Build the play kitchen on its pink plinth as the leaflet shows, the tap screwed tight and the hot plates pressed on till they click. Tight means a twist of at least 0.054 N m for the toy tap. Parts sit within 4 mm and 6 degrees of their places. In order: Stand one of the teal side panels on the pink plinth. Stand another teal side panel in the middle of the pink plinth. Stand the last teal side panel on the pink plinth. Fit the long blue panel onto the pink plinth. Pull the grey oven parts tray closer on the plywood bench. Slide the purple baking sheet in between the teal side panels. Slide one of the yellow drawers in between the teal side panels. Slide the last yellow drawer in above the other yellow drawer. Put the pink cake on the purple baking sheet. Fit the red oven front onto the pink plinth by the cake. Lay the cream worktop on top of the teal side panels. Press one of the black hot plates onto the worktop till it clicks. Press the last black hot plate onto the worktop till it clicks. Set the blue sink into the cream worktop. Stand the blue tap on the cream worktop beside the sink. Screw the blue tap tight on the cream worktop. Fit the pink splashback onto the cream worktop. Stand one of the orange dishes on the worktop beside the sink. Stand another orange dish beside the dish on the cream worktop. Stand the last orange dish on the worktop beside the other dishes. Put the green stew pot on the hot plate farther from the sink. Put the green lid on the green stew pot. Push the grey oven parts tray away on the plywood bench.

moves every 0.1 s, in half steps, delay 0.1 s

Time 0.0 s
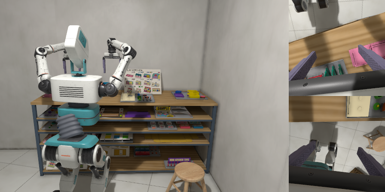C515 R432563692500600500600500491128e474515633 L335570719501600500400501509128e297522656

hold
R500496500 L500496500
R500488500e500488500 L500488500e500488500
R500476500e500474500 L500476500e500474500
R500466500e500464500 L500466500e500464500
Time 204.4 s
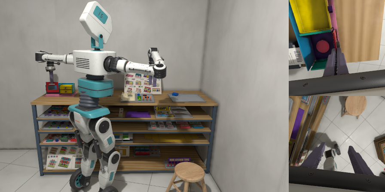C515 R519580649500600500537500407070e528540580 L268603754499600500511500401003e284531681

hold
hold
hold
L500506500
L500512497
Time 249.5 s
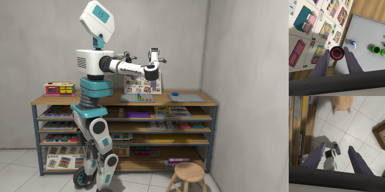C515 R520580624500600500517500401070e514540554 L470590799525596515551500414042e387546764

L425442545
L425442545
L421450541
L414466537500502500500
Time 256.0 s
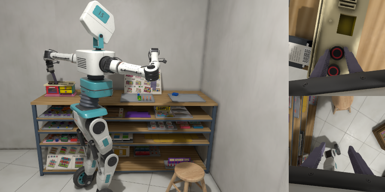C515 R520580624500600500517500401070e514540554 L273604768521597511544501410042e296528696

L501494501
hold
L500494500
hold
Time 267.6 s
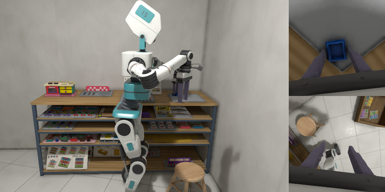C515 R562580543500600500445500417070e510540496 L589631794500600501448500414066e523543763

L499500501500500500460
hold
L501500499500500500460
L500500500500500500490
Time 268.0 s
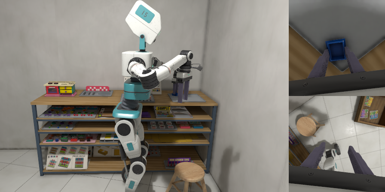C515 R562580543500600500445500417070e510540496 L589631794500600500448500415047e523543764

L500500500500500500490
L500500500500500500490
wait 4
L500486500
L496474499
L474462495
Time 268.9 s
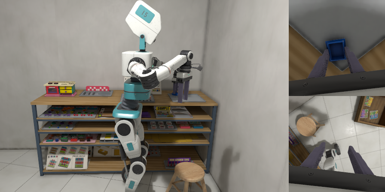C515 R562580543500600500445500417070e510540496 L589629794500600500448500415047e523543764

L447458492
L420464486500502500500
L403474481
L396478480497502500500
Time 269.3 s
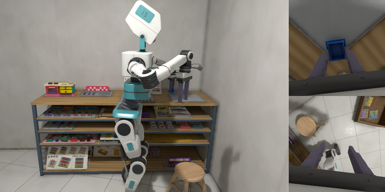C515 R562580543500600500445500417070e510540496 L575621791500600501447501415047e509535767

L396480480496502502500e404452498
L396480480497504503500
L396478480
L396478483499502501500
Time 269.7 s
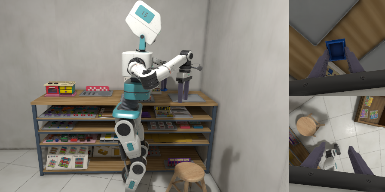C515 R562580543500600500445500417070e510540496 L553616786500600501445501416047e488523767

L397478481e410460468
L405480482499502501500
L416484485
L439490489499502501500
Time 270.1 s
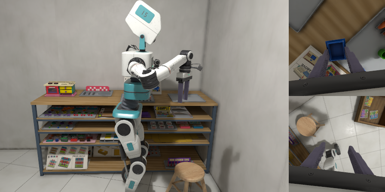C515 R562580543500600500445500416070e510540496 L531611782500600501444501417047e468514759

L464492494
L484496496
L496500499
hold
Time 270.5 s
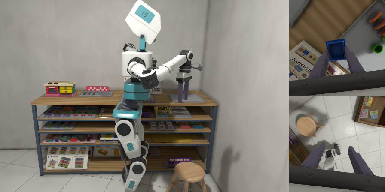C515 R562580543500600500445500416070e510540496 L524610780500600501444500417047e461510754

hold
B500500501
B500500511
B500500526
L499500501 B500500537
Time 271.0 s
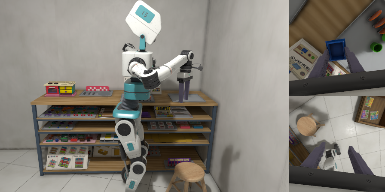C515 R564580544500600500447500415070e512540496 L521610781500600501446500416047e460510754

R501500501 B500500534
B500500520
R499500499 B495500505
B483500499
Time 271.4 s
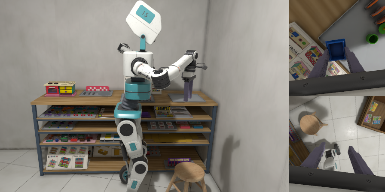C515 R571580552500600500454500411070e524540500 L508610784500600500453500412047e448510752

B469500499
B456500500
B447500500
B442500500
